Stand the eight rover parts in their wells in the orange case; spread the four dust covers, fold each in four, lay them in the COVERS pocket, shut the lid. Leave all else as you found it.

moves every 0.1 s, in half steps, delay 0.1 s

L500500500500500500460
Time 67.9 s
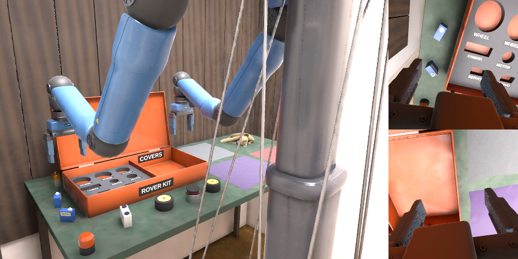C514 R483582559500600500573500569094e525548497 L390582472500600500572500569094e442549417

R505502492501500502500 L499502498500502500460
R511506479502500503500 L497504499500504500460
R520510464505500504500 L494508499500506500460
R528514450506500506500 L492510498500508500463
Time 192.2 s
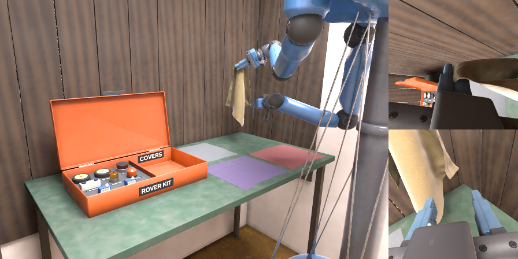C514 R586563641485524596599500516056e669565559 L556512658414547519550583524006e597513573

hold
hold
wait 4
R498498513502504499482
R493498528504506500500
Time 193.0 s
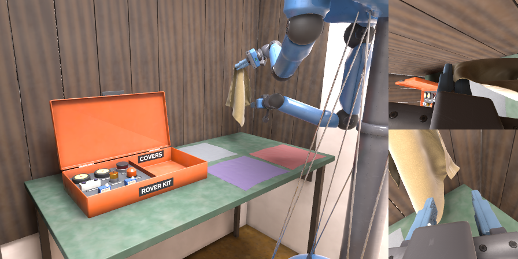C514 R586563641485524596599500516056e669565559 L556512658414547519550583524006e597513573

R492496540506508501500
R493496546506510501500
R492496547507510500500
R493498546507508500500
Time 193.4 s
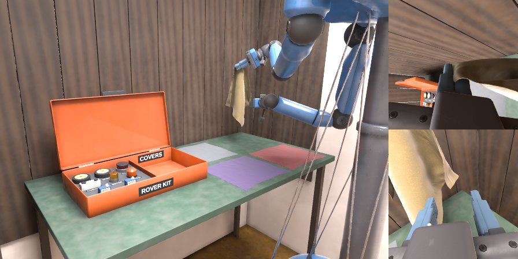C514 R585563649491521597600500509047e663565562 L556512658414547519550583524006e597513573

R494500548503506501500
R496502547
R497504544
R498506539502500499500
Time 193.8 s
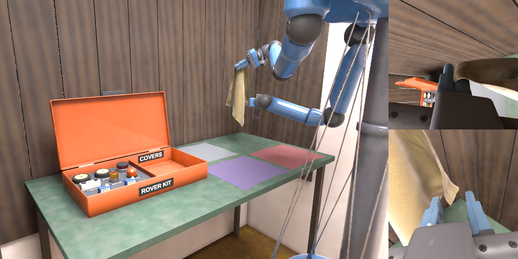C514 R583563660495518598600500505038e656564566 L556512658414547519550583524006e597513573

R499504529
R500504519
hold
hold
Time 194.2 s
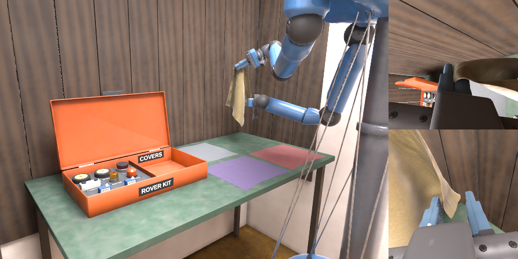C514 R583564667496517598600499505038e654563568 L556512659414547519550583524006e597513573

R500498500
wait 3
R502500499500500500462
hold
hold
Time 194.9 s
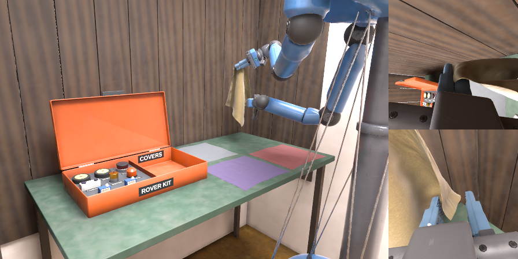C514 R583564667495517598600499505038e654563568 L556512658414547519550583524006e597513573

hold
hold
hold
hold
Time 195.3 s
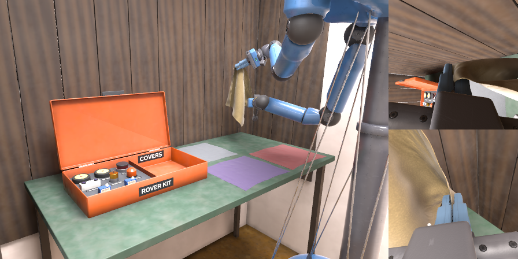C514 R583564667495517598600499505002e654563568 L556512658414547519550583524006e597513573

hold
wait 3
R499496503501496497500 L497502499499502498500
R500494507500492493500 L496504500499504498500
R503494512501488486500 L494508501497508499500
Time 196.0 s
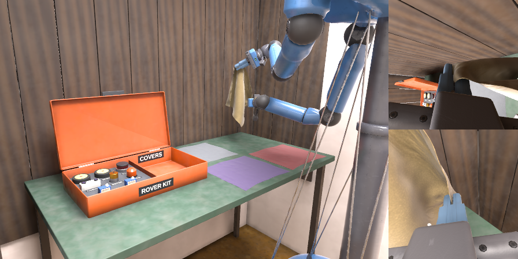C514 R583564668494517598600498507002e654563568 L556512658414547520551583524006e597513573

R505492516503484482500 L493510500497510499500
R504492518502482480500 L490512499497510499500
R504492518501480478500 L488514500496512498500
R504490518502478477500 L487516501494516499500
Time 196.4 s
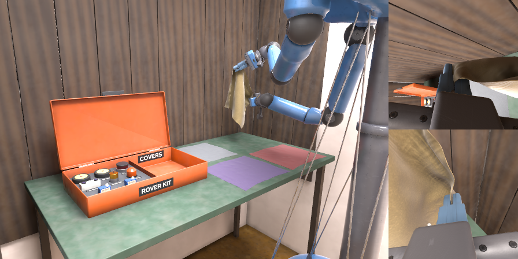C514 R584562671484518597597484519002e657564568 L554515659416548525553583518006e595517571

R504490518502478477500 L487518501494516499500
R504490518502480477500 L486518499494516499500
R504492518502480477500 L486518499494516499500
R504492518502480477500 L487518501495516496500
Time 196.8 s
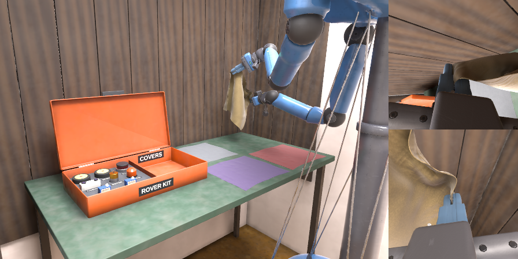C514 R585560676472520594588467533002e659564568 L551519659420551533556583507006e592523568

R504490518502480477500 L487516501495518496500
R504490518502478477500 L487518501494518499500
R504490518502478477500 L486518499494516499500
R504490518502480477500 L486518499494516499500
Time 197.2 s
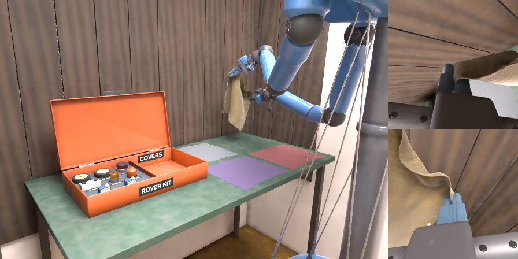C514 R586558680461524589575452546002e660564570 L548523659426554541558582496006e589528565

R503490517502480477500 L487518501493516497500
R502490518502480477500 L487518501495516496500
R502490518501480476500 L488518500496518498500
R502490518501478476500 L487520498494518499500
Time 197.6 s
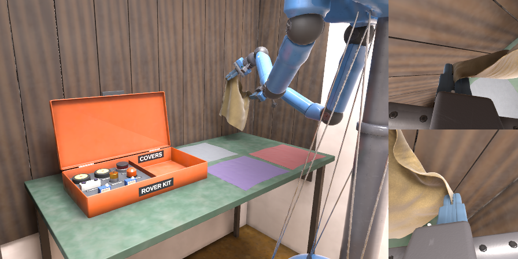C514 R586556684452530583558440555002e659564573 L545527659433557548558580485006e585532562

R502488518502478477500 L486518499494516499500
R502488518502480477500 L487518501493516497500
R501488516502480477500 L488518500493518497500
R501488516502480477500 L487518498496518498500
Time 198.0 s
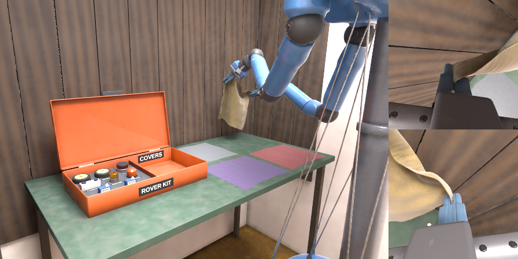C514 R587554688446538575536430562002e657562580 L542531660441560553557578474006e582535559

R502488518502480477500 L486518499496516498500
R500486519502478477500 L487518498494516499500
R499486517502478477500 L487518498493516497500
R499486517502480477500 L488518500493516497500
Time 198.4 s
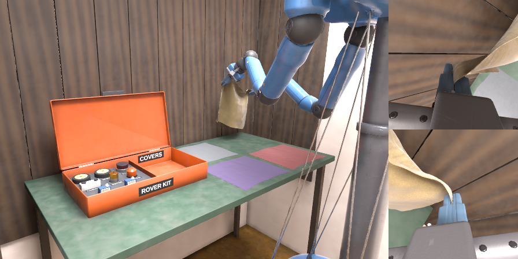C514 R586551692442547566513425565002e654559588 L539536659449563558554576464006e578537556

R499486517501480476500 L488516500494516499500
R502486518501480476500 L487516498496516498500
R501486516501480478500 L489514497496514498500
R499486517501480478500 L492514498496512498500
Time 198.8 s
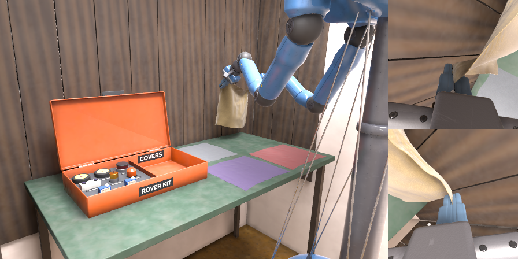C514 R586548696441556558489424564002e651554598 L536539659457567561550574455006e574539555

R501486516502480477500 L493512500496512498500
R502488515502482480500 L492510498497510499500
R501488513501484483500 L493508500497508499500
R500490512502486485500 L494508499497508499500
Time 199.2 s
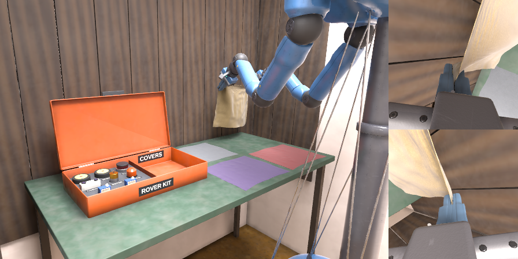C514 R586546700443565550468426560002e648549607 L534542659463569563547572449006e572539554

R502492511502490487500 L494506499497506499500
R502494508501492490500 L493504497497504499500
R503496505500494493500 L493502497499504498500
R503496505
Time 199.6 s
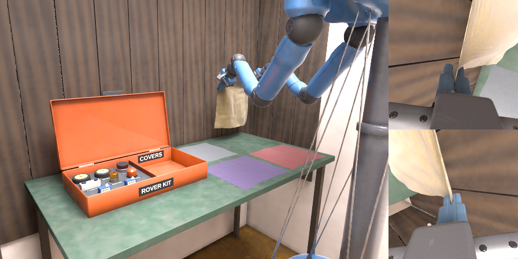C514 R586544701444570546457429556002e646545612 L534544659466570563545571445006e571539554

hold
hold
hold
hold
